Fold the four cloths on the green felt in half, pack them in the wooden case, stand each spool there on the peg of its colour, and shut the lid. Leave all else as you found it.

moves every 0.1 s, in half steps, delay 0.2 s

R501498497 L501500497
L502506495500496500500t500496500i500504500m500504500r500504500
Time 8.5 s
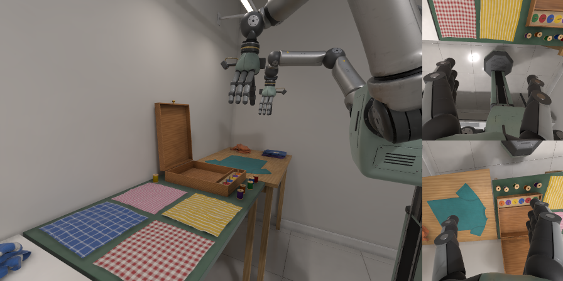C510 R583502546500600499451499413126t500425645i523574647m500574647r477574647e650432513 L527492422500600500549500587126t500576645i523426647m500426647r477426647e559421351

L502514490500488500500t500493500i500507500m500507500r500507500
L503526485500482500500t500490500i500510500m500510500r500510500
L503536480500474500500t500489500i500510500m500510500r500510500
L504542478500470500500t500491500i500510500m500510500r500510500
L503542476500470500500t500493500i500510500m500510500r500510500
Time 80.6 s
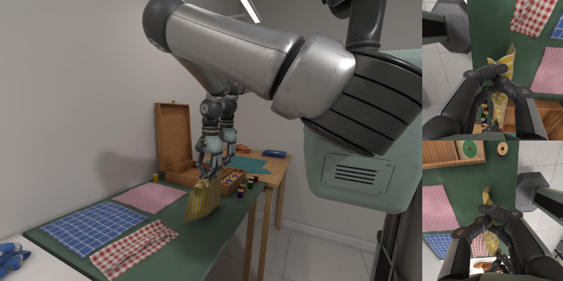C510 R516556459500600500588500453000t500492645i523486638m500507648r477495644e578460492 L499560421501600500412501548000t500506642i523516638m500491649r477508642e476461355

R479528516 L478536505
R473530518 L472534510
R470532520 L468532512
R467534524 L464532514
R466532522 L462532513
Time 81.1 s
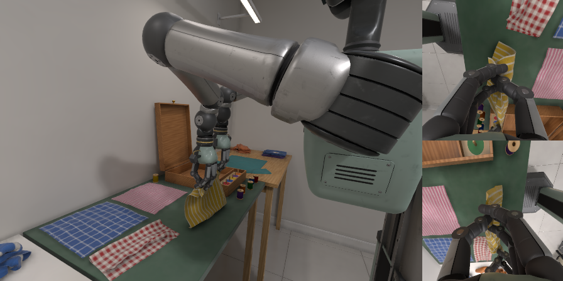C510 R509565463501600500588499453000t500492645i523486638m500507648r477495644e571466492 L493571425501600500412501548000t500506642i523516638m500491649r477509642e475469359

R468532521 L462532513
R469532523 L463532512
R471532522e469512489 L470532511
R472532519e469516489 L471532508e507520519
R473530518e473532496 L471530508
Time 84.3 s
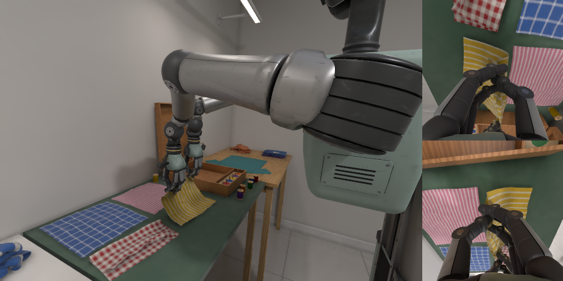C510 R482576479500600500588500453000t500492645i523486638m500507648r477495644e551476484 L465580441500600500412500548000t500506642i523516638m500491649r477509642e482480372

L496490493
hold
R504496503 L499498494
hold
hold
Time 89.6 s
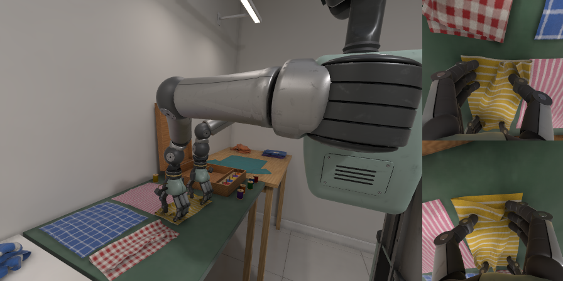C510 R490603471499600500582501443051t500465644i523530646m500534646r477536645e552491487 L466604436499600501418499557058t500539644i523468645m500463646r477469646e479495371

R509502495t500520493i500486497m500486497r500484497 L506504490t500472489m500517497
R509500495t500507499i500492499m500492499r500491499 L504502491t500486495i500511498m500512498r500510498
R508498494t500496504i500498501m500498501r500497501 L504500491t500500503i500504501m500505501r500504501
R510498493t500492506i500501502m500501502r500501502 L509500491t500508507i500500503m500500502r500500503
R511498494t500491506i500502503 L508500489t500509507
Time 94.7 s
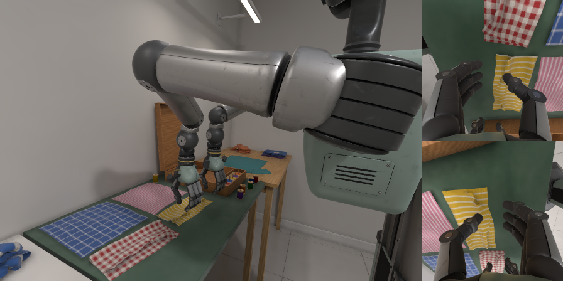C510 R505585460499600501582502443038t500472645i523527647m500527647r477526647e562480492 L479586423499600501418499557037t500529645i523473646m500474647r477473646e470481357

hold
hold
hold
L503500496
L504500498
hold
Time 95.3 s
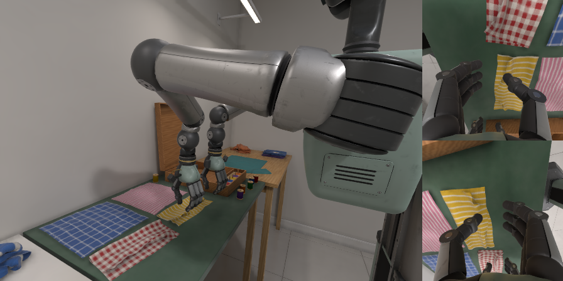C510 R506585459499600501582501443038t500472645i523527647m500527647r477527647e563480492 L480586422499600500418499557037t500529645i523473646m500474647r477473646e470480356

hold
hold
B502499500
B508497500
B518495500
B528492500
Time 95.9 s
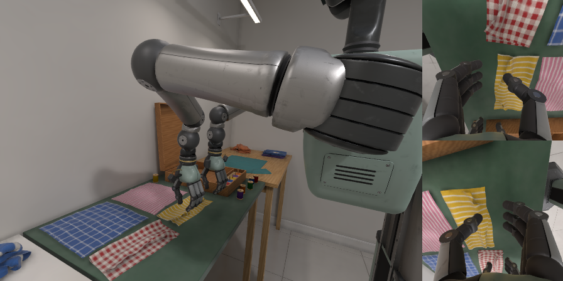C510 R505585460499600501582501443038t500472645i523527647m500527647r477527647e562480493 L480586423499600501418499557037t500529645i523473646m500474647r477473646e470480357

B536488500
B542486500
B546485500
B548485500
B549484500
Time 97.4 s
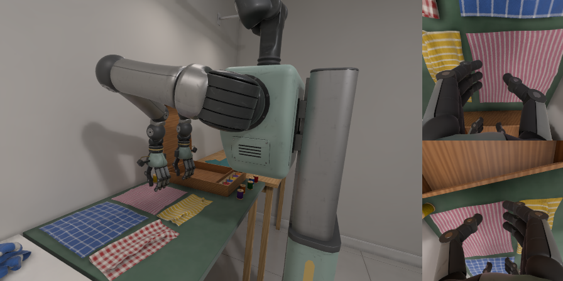C510 R469585498499600501582501443038t500472645i523527647m500527647r477527647e526480531 L443586461499600500418499557037t500529645i523473646m500474647r477473646e433480395

hold
hold
hold
hold
hold
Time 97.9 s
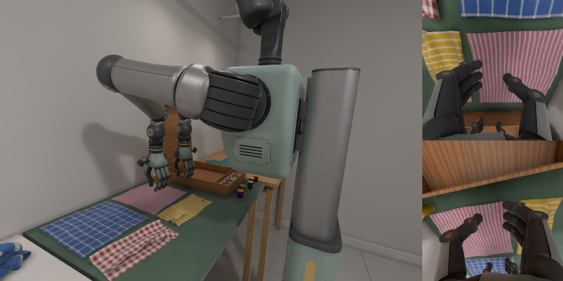C510 R468585498499600501582501443038t500472645i523527647m500527647r477527647e526480531 L443586461499600500418499557037t500529645i523473646m500474647r477473646e433480395

hold
R498504492500498500500 L501504488500498500500
R496508484 L502508478500496500500
R495512478500496500500 L503512471500494500500
R494516476500494500500 L505516466500492500500
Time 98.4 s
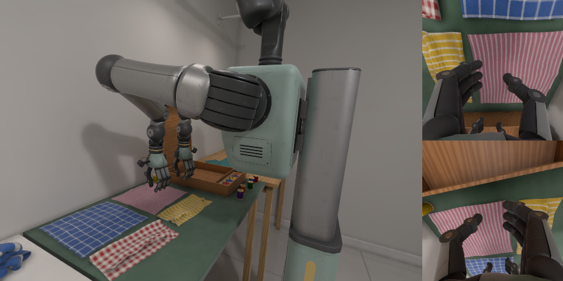C510 R468586497499600501583501444038t500472645i523527647m500527647r477527647e525480531 L443587460499600500417499556037t500529645i523473646m500474647r477473646e433481395

R494520476500494500500 L503520467500492500500
R495522478500494500500 L505522470500492500500
R495522482499496498500 L505524475499492498500
R496524484499494498500 L502524478499492498500
R498524488500494500500 L502524481500492500500
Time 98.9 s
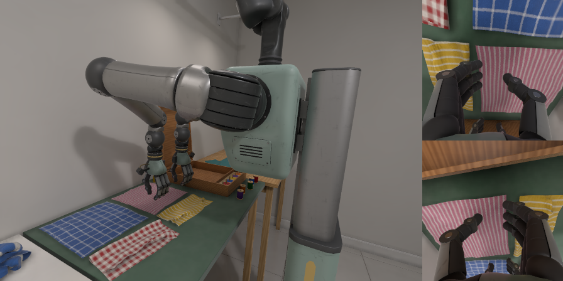C510 R466591492500600501586501448038t500472645i523527647m500527647r477527647e520483529 L444592452500600500413500550037t500529645i523473646m500474647r477473646e429484389

R500524491500496500500 L502526486500492500500
R501526493500496500500 L503528492500492500500
R500526496500496500500 L503526496
R501526497 L504524498500498500500
R502522499 L502520499
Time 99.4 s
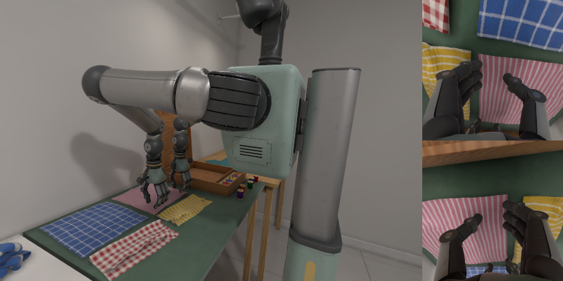C510 R466599489501600500588500452038t500472645i523527647m500527647r477527647e516488527 L444600449500600500410500543037t500529645i523473646m500474647r477473646e428489388

R502516499 L501518497
R501510497 L501512497
R501506497 L501506497
hold
Rr500501500 Lm500499500
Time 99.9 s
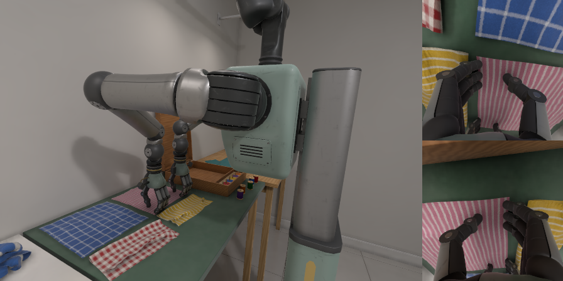C510 R466603489500600500588500453038t500472645i523527647m500527647r477526647e515491527 L445604449500600500410500543037t500528645i523473646m500474647r477473646e428493389

Rt500499500i500501500
Rt500502500i500498500m500498500r500498500 Lt500499500i500501500m500501500r500501500
Rt500505500i500495500m500495500r500495500 Lt500496500i500505500m500504500r500504500
hold
Ri500495500m500495500r500495500 Lm500505500r500505500
Rt500501500i500495500m500495500r500495500 Lt500501500i500505500m500505500r500504500
Ri500495500m500495500r500495500 Lr500504500
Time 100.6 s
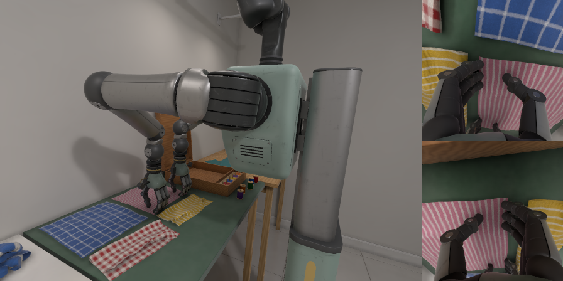C510 R465603489500600500588500453033t500474645i523523647m500524647r477523647e515491527 L444604449500600500410500543033t500527645i523477646m500477646r477477646e428493389

Ri500495500m500495500r500495500 Li500505500m500505500r500505500
Ri500495500m500495500r500495500 Li500505500
Ri500495500m500495500r500495500 Lt500501500i500505500m500505500r500505500
Ri500495500m500495500r500495500 Li500505500m500505500r500505500
Ri500495500m500494500r500495500 Li500505500m500505500r500505500
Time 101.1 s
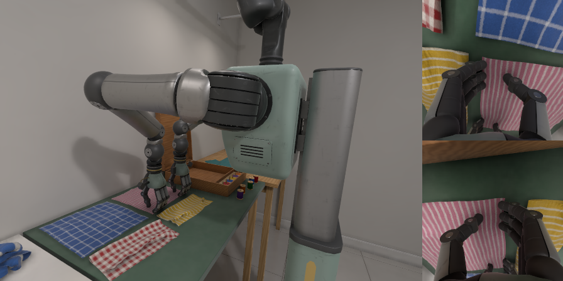C510 R466603489500600500588500453029t500473645i523518647m500519647r477517647e515491527 L445604449500600500410500543029t500529644i523481647m500482646r477481646e428493389

Ri500494500m500494500r500495500 Li500505500m500505500r500505500
R502506499i500494500m500494500r500494500 Li500505500m500505500r500505500
Ri500494500m500499500r500494500 Li500505500m500505500r500505500
Rt500501500i500494500r500494500 Lt500501501i500505500m500505500r500505500
Ri500494500r500494500 Li500505500m500505500r500505500
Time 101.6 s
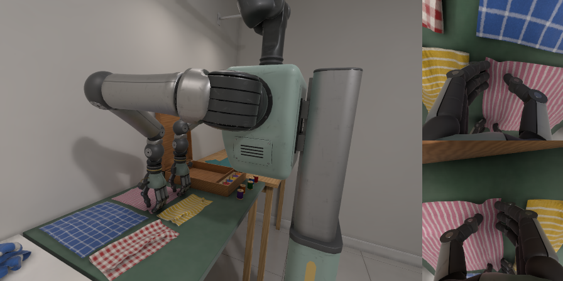C510 R466603489501600500588499453024t500473645i523512647m500515647r477511647e515491527 L445604449500600500410500543024t500530644i523487647m500488647r477487647e428493389

Ri500496499r500499499 Li500505500m500505500r500505500
Rt500514496i500492497m500492498r500492497 Li500505500m500505500r500506500
Rt500526489i500487493m500485494r500487493 Li500506500m500505500r500506500
Rt500534483i500483491m500480491r500483491 Lt500501500i500506500m500505500r500506500
Rt500526486i500486493m500483493r500486493 Li500506500m500505500r500506500
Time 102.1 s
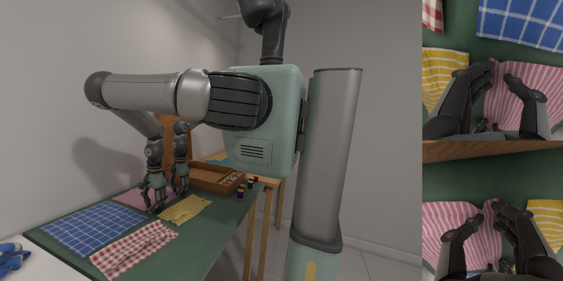C510 R466604489501600500588499453009t500483642i523502644m500510645r477502644e515492527 L445604449500600500410500543017t500529645i523494647m500495647r477494647e428493389

Rt500516492r500491496 Lt500487497i500506497m500506497r500507497
Rt500513494i500496499m500486495r500494499 Lt500474491i500512493m500512493r500512493
Rt500513494i500497500m500484494 Lt500465484i500516490m500516490r500516490
Rt500514493r500497500 Lt500472487i500513493m500513493r500513493
Rt500514492i500497500m500482493r500496499 Lm500515493
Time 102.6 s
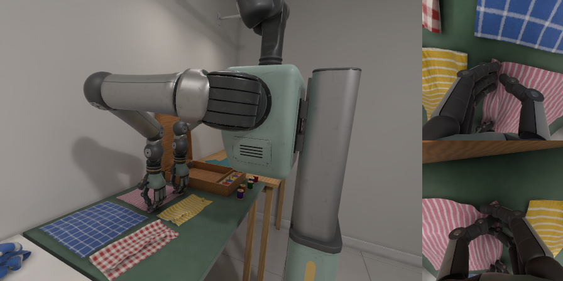C510 R465604489501600500588500453000t500497637i523489638m500506644r477489639e515492527 L444605449500600500410500543000t500519642i523505643m500502644r477505643e428493389

Rt500515492i500497500 Li500504499m500517493r500507497
R504502498t500515491m500481492 Lt500476487r500507497
hold
Rt500516491m500480492
hold
Rt500516490m500480491
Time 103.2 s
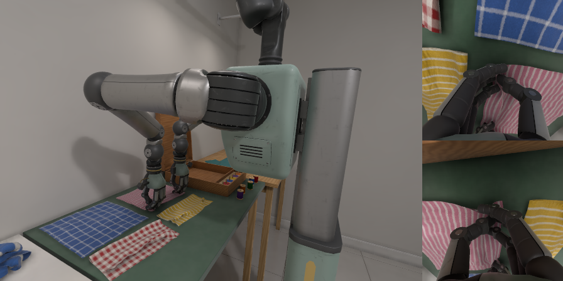C510 R465603489500600500588500453000t500497638i523485638m500506646r477486639e515491527 L444604449500600500410500543000t500516642i523515638m500500645r477510641e428493389

Rt500517489m500479491 Lt500475487
Rm500478490 Lr500506496
Rt500518489
Rt500519488
Rt500521487m500476490
Rt500522487
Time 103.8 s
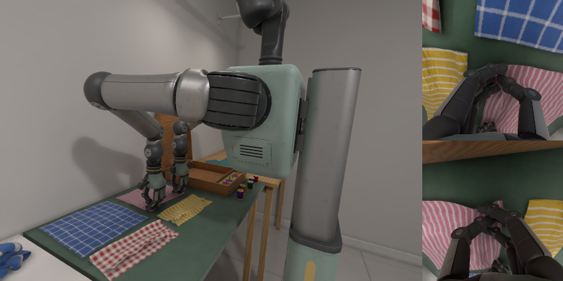C510 R465603489500600500588500453000t500496640i523485638m500506647r477486639e515491527 L444604449500600500410500543000t500516642i523516638m500500645r477510641e428493389

R505504497t500522486 L503502496
Rt500523485
hold
R505506497
Rm500475488
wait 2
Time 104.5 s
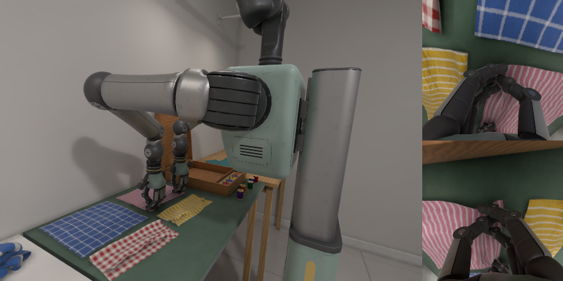C510 R465603490500600500588500453000t500498641i523485638m500507648r477486639e515491527 L444604449500600500410500543000t500516642i523516638m500500645r477510641e428493389

R504494495t500523485 L501488497
R504480495t500524484e499484498 L500474496
R500462496500498500500 L500460496500502500500m500519490
R501450493r500497498 L502452495t500479488
R502446495 L502446495500502500500m500522488e500462491
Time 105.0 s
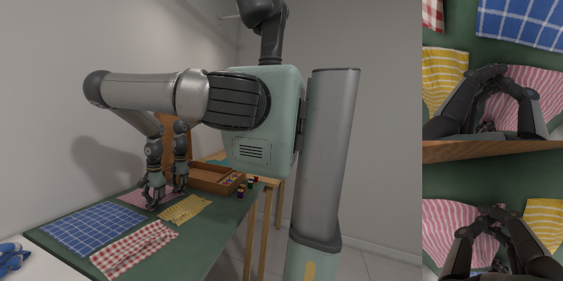C510 R466601489501600500588499453000t500499642i523485638m500508649r477487640e515490527 L444602449500600500410500543000t500511641i523516638m500497648r477511641e428491388

R503446496 L502446495t500481489e503460492
R504448495500500500500 L503446494500502500500
R507446492 L505448493
R509448491t500520485 L510448493
R509450491 L512448492500502500500r500501500
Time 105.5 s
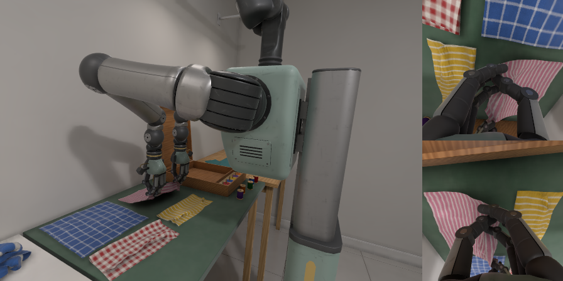C510 R466587488500600500589500454000t500501641i523485638m500509650r477487640e518481527 L445588448500600500411500545000t500509640i523516638m500496648r477512640e428481385

R509446491e511468499 L512448492
R511448490t500490504i500519508m500494496r500520508e510466497 L511450490500502500500
R511448490r500520509 L512448492
R511450490t500521485i500500498m500476486r500500499 L512450492
R511450490t500523485m500478488 L512450492
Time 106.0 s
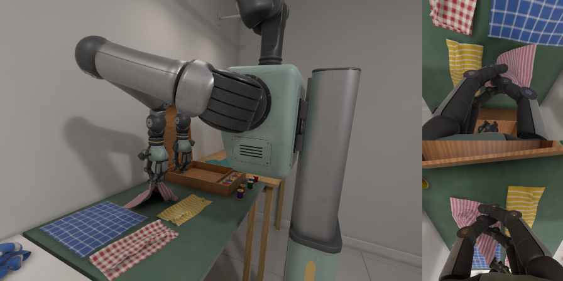C510 R468573486500600500589500454000t500500641i523488640m500510650r477488640e522473528 L447574446500600500411500546000t500507639i523516638m500495648r477515638e428472381

R512450489t500452506i500506502m500496498r500506502e514462493 L512450489
R514448488t500433504i500512506m500494498e516450487 L515450490e515458490
R514450488t500440502e517458489 L516450487e520446492
R515456490t500470496e515472494 L515454490e516458492
R513464491t500494497e512482496 L512464492e510476493
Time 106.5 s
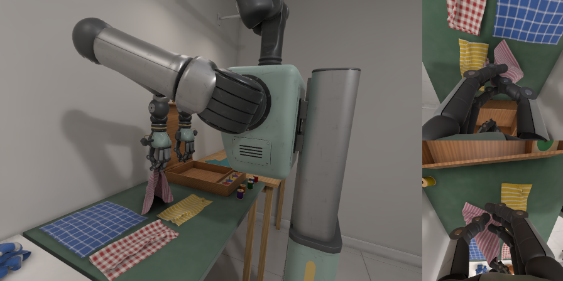C510 R471559484500600500589500453015t500473649i523499644m500506647r477499644e527463526 L451560444500600500411500546000t500507639i523516638m500495648r477515638e431463377

R508472494t500505499e509482495 L508474494
R505480493t500509499e506482495 L506482495
Rt500509499m500499499e502488495 L504490495
R503496496
Rt500506500m500499500
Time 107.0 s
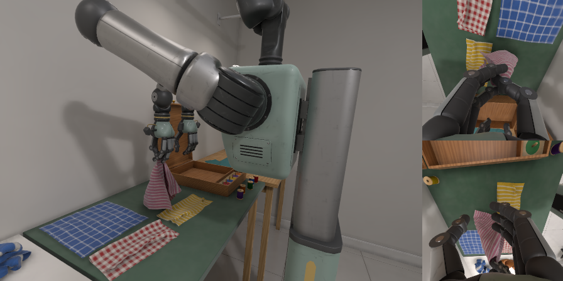C510 R474550482500600500588500453038t500450645i523504646m500505647r477504646e531456524 L453551442500600500411500546000t500507639i523516638m500495648r477515638e434455375

Rt500506500
Rt500506500
Rt500505500
Rt500505500
Rt500505500
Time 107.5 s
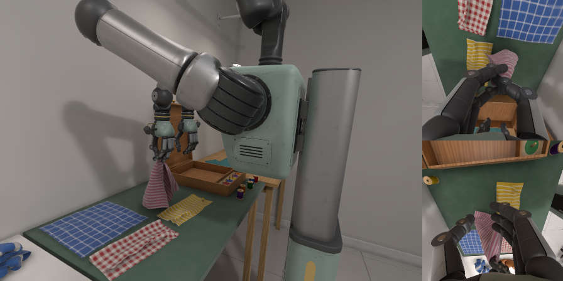C510 R474550482500600500588500453029t500458645i523504646m500504647r477504646e531456524 L454551442500600500411500546000t500507639i523516638m500495648r477515638e434455374

Rt500505500
Rt500505500
Rt500505500
Rt500505500
Rt500505500
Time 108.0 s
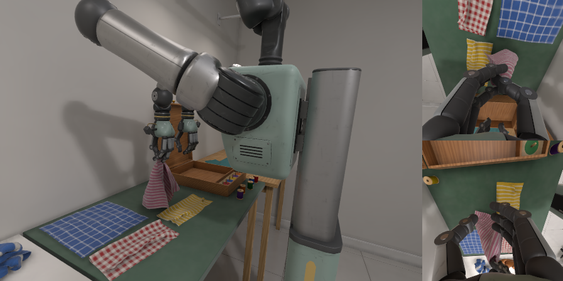C510 R474550482500600500588500453022t500464645i523504646m500504647r477504646e531456524 L454551442500600500411500546000t500507639i523516638m500495648r477515638e434455374

Rt500505500
Rt500505500
Rt500505500
Rt500505500
Rt500505500
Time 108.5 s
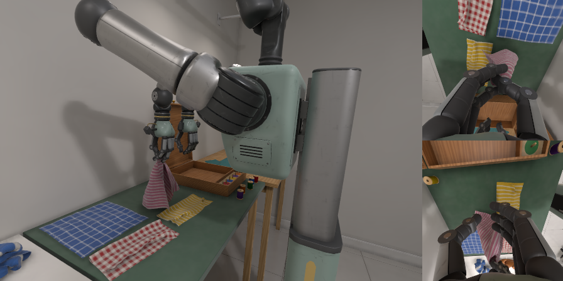C510 R474550482500600500588500453016t500471645i523504646m500504647r477504646e531456524 L454551442500600500411500546000t500507639i523516638m500495648r477515638e434455374

Rt500505500
Rt500505500
Rt500505500
Rt500505500
Rt500505500
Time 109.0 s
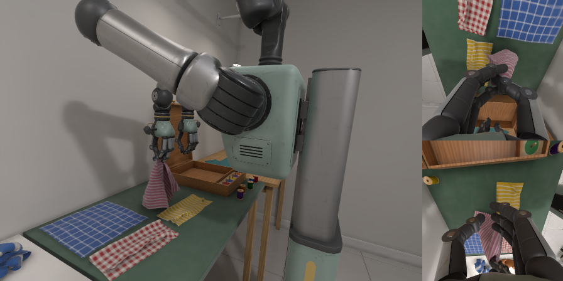C510 R474550482500600500588500453008t500478645i523504646m500504647r477504646e531456524 L454551442500600500411500546000t500507639i523516638m500495648r477515638e434455374

Rt500505500
Rt500504500i500509500m500509500r500509500 L500496500
R506500499t500499500i500512500m500512500r500512500 L496490502
R511504499499500503500t500494500i500514500m500514500r500514500 L491480505
R516506501501500506500t500491500i500513500m500513500r500513500 L486470507
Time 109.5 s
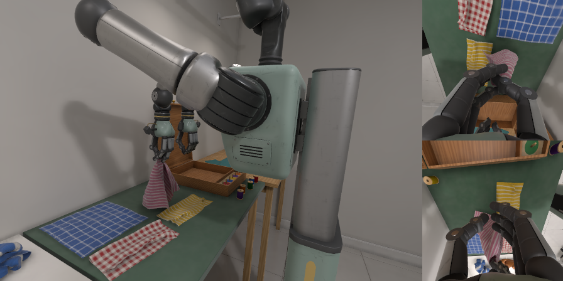C510 R474550482500600500588500453006t500484645i523508646m500508647r477508646e531456524 L453551443500600500411500546000t500507639i523516638m500495648r477515638e434455375

R519508502503500505500t500489500i500513500m500512500r500513500 L482464509e516472501
R519508502505500504500t500488500i500512500m500512500r500512500 L480462508e523462501
R520508499503500505500t500488500i500512500m500512500r500512500 L479462511e522470502
R520508499503500505500t500488500i500512500m500512500r500512500 L479462511e516480505
R519508502503500505500t500490500i500509500m500509500r500509500 L478462509
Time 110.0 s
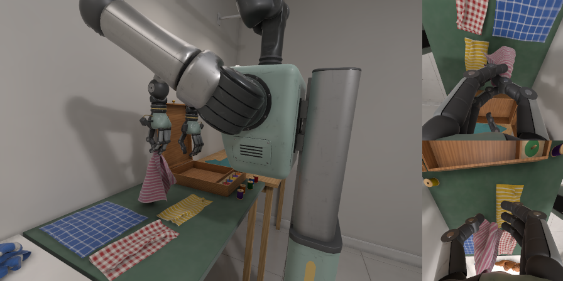C510 R478552483497600502588504453034t500474645i523525646m500525647r477525646e534457527 L449543445500600500411500546000t500507639i523516638m500495648r477515638e437449374

R517508502503500505500i500506500m500506500 L480466508
R516506501 L485472506
R512504498501500502500 L489478506e513488507
R508502498503500501500 L492484502e515486508
hold
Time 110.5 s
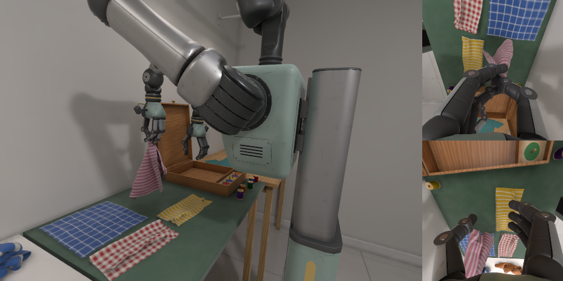C510 R483555484492600504588509454059t500461645i523537646m500537647r477537646e538459529 L443534448500600500411500546000t500507639i523516638m500495648r477515638e441445374

L501496497
L501498497
hold
R503500496
hold
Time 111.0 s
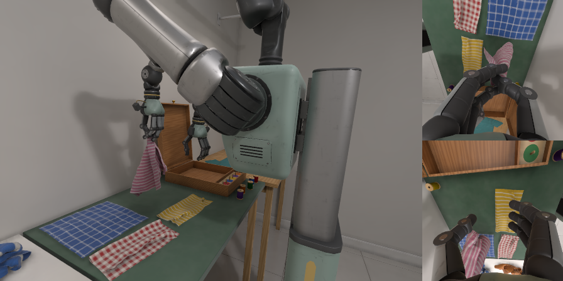C510 R483555484492600505588510454060t500461645i523538646m500538647r477537646e538459529 L442532449500600500411500546000t500507639i523516638m500495648r477515638e443442375

hold
hold
hold
hold
hold
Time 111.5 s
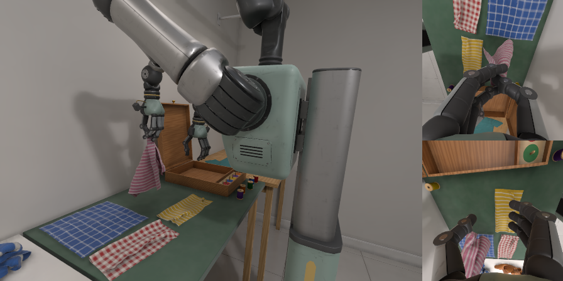C510 R484555484492600505588510454060t500461645i523538646m500538647r477537646e538459529 L442532449500600500411500546000t500507639i523516638m500495648r477515638e443443375

hold
hold
hold
hold
hold
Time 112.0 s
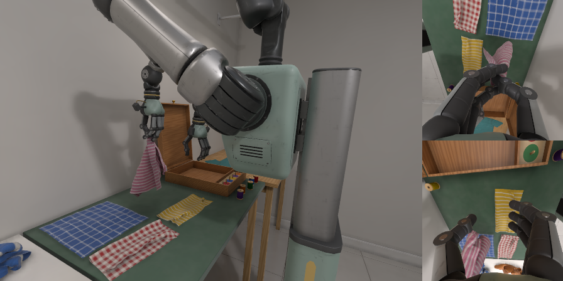C510 R484555484492600505588510454060t500461645i523538646m500538647r477537646e538459529 L442532449500600500411500546000t500507639i523516638m500495648r477515638e443443375

hold
hold
hold
hold
hold
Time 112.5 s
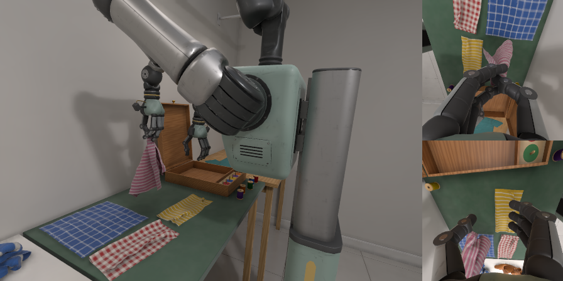C510 R484555484492600505588510454060t500461645i523538646m500538647r477537646e538459529 L442532449500600500411500546000t500507639i523516638m500495648r477515638e443443375

hold
hold
hold
hold
R496498500493500504500t500501500i500499500m500499500r500499500
R488498504485500506500t500504500i500496500m500496500r500496500
